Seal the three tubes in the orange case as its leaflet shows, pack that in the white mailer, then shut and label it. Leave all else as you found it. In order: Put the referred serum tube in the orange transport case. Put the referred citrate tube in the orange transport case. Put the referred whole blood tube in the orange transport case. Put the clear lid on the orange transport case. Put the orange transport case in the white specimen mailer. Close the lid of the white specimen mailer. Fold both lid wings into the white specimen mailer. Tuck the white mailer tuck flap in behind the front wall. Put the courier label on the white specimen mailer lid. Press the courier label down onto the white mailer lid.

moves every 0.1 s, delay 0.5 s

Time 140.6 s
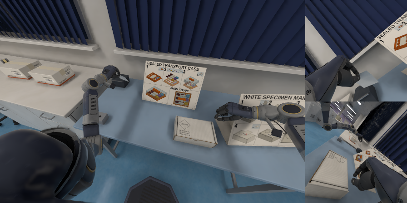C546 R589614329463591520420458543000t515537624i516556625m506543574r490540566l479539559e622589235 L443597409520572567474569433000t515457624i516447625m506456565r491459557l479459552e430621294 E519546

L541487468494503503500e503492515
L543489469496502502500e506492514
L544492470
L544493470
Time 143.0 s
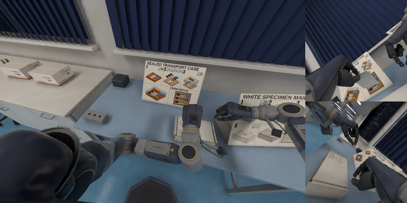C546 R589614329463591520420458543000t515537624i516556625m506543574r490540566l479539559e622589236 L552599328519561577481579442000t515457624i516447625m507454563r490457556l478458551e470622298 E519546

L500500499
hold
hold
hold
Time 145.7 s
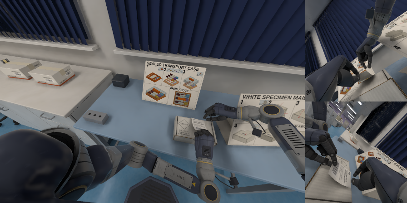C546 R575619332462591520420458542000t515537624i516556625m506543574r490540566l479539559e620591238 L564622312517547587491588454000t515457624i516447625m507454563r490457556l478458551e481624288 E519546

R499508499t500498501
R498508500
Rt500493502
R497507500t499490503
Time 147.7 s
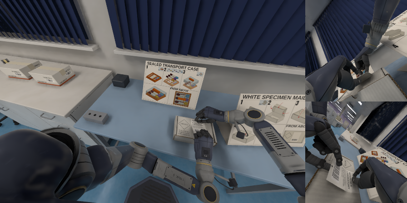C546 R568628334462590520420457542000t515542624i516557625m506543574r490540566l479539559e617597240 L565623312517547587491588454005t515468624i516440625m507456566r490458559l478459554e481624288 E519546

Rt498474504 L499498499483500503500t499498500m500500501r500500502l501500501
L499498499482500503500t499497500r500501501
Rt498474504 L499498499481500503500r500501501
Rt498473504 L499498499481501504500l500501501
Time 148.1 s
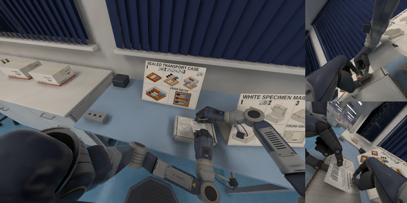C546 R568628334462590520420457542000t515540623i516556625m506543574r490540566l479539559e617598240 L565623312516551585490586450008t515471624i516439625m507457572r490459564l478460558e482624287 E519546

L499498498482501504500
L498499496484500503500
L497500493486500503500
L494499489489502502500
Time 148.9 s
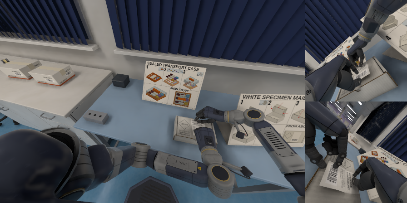C546 R568627334462590520420457542000t515540623i516556625m506543574r490540566l479539559e617598240 L564624310510587549483550415004t515467624i516439625m507457574r490460566l479461560e486622287 E519546

L485500491500510500500
L493500495
hold
hold
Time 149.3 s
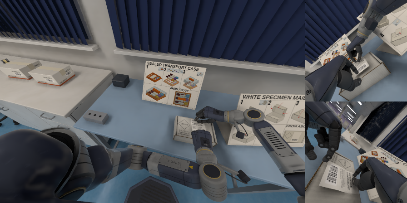C546 R568627334461590520420456541000t515539623i516556625m506543574r490540566l479539559e617598240 L558624303513591539471541413004t515467624i516439625m507457574r490460566l479461560e482625286 E519546

hold
Rt499475504
hold
Rt500475504 L500501500
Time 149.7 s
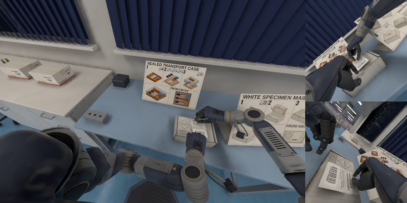C546 R568627334462590520420457542000t515539623i516556625m506543574r490540566l479539559e617597240 L553624300518591537461541418004t515467624i516439625m507457574r490460566l479461560e471629283 E519546

L501501501
hold
hold
hold
R501504499t499474504 L495505500501501500500
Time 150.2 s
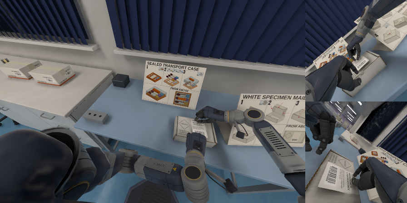C546 R568627334462590520420457542000t515539624i516556625m506543574r490540566l479539559e617597240 L553624300517591537461541418004t515467624i516439625m507457574r490460566l479461560e471629283 E519546

R501499500e503495501 L490510501501503499500
R502499502t499475503 L485515503501504499500
R502502504 L483517504502503499500
R502506504t497483501 L487515505502502499500
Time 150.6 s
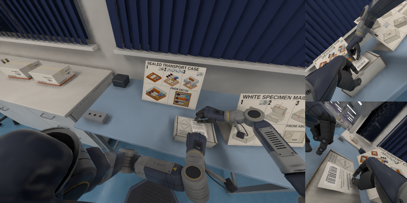C546 R568627334462590520420457542000t515539624i516556625m506543574r490540566l479539559e617597240 L554625300517591537461541417004t515467624i516439625m507457574r490460566l479461560e471629283 E519546

R503510502t495486500 L493512507501502499500
R503511501t493488500 L498508507
R501510501t492489501 L501505506
R499509497t491489501
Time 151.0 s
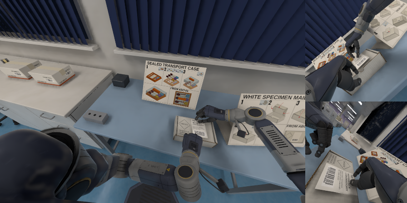C546 R568626334462590520420457542003t517532626i516556625m506543574r490540566l479539559e618596241 L550629301519591537458542419004t515467624i516439625m507457574r490460566l479461560e463632277 E519546

R498509492t490490501
R496509486
R494508482t494489502 L499500500
R494507479t499488503e500505480
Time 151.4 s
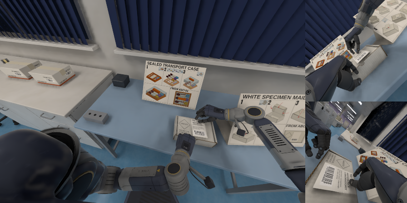C546 R569626336462590520420457542003t520532625i516556625m506543574r490540566l479539559e618596243 L547634304521590538456544421004t515467624i516439625m507457574r490460566l479461560e453634266 E519546

R494506477t504487504e500504480
R494506477t507487504e499505480
R494506478t509487504
R494506478t510487504
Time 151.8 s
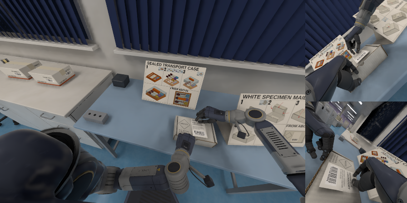C546 R568627332462590520420457542000t510537623i516556625m506543574r490540566l479539559e617597239 L547635304521590538456544421004t515467624i516439625m507457574r490460566l479461560e453634266 E519546

R494506478t512487504
R494506478t514487504
R495505479t513487504e498502482
R496500483t512486503
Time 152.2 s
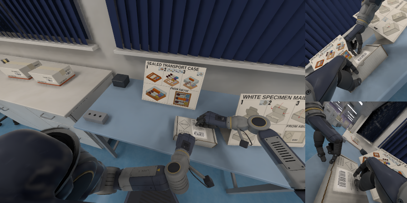C546 R566627324463590521420457542000t505539622i516556625m506543574r490540566l479539559e618599230 L547635304521590538456544421004t515467624i516440625m507457574r490460566l479461560e453634265 E519546

R497494488t508486503 L499499499i499499501
R498491494 L498498495
R499490498t499497501 L497497492
R498493499t499504499 L497498494i500500499
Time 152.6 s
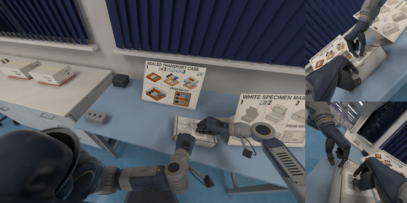C546 R564628316463590521420457542000t512539624i516556625m506543574r490540566l479539559e616601222 L547635304521590538457544421004t515467624i516439625m507457574r490460566l479461560e453634265 E519546

Rt493510498 Li500501499
Rt493510498
hold
hold
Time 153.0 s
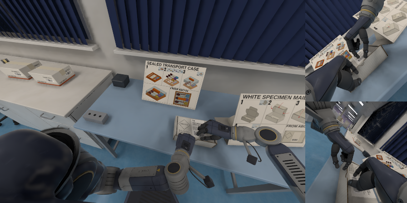C546 R563626311463591520420458542008t523527627i516556625m506543574r490540566l479539559e616600218 L546634303521590538457544421005t515468624i515438626m507457574r490460566l479461560e453634265 E519546

hold
R498500500
L499499498
hold
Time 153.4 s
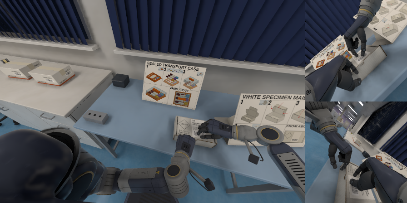C546 R563624311462591520420458542001t517534625i516556625m506543574r490540566l479539559e617599218 L546634302521590538457544421004t515468624i515439625m507457574r490460566l479461560e452634265 E519546

hold
hold
R499490499t500492499i499508500 L496495499500503500500t500509500i499490500
R502481498500501500500t500484499i499517500 L493490499500506500500t500516500i499484500
R515477491500505500500t500481499i499519500e505489485 L488484500500507500500
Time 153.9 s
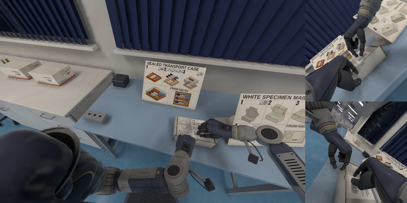C546 R563624311462591520420458542000t515537625i516556625m506543574r490540566l479539559e617600218 L546634302521590538456544421004t515468624i515439625m507457574r490460566l479461560e452634265 E519546

R530478484501508501500t500486500e501490472 L484479502499506501500i500492500
R537479481501510501500e497494467 L481476504498503501500
R538481481501510501500i500502500e495495469 L479475505497501502500
R538482481501510501500e494494471 L477475508496499502500
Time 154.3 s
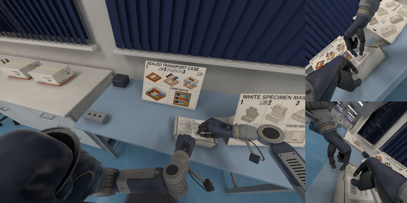C546 R563621311462590520420457542003t515534624i516560625m506543574r490540566l479539559e617599218 L545632301522590537454543423011t515472624i515435625m507457574r490460566l479461560e452634264 E519546

R538481482501510501500e494494474 L477475510496498502500
R538481481500510501500e494494477 L477476508497498503500
R537482481500510501500e494493480 L479477507497498503500
R530485484501508501500e495493484 L483482505497498502500
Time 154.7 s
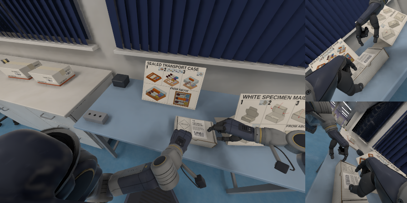C546 R576612305464590525426456551028t515517624i515576625m506543574r490540566l479539559e618595208 L539623303523591534448541425028t515483624i515423625m507457574r490460566l479461560e449634259 E519546

R521489489500506501500 L487488504498498502500
R510494494500503500500 L493493502499499501500
R502498498
hold
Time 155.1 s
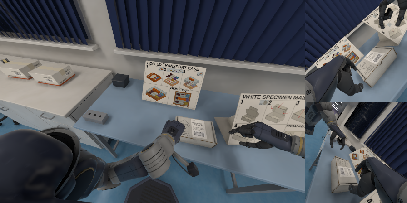C546 R594604296467589532436454561029t515516624i515577625m506543574r490540566l479539559e615593196 L529613307519594529449535422028t514484624i515423625m507457574r490460566l479461560e454634269 E519546

hold
hold
hold
hold
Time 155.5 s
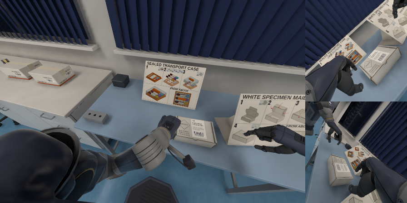C546 R602600293469588535441453566029t515516624i515577625m506543574r490540566l479539559e613591191 L525608308517595527449532420028t514484624i515423625m507457574r490460566l479461560e459632278 E519546

hold
hold
hold
hold
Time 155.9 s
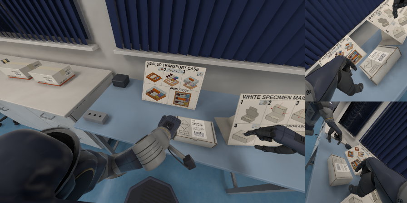C546 R602600293469588535441453565029t515516624i515577625m506543574r490540566l479539559e613591191 L525608308517595527449532420028t514484624i515423625m507457574r490460566l479461560e459632278 E519546

hold
hold
hold
hold
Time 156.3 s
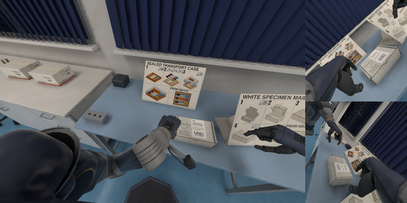C546 R602600293469588535441453565029t515516624i515577625m506543574r490540566l479539559e613591191 L525608308517595527449532420028t514484624i515423625m507457574r490460566l479461560e459632278 E519546

done
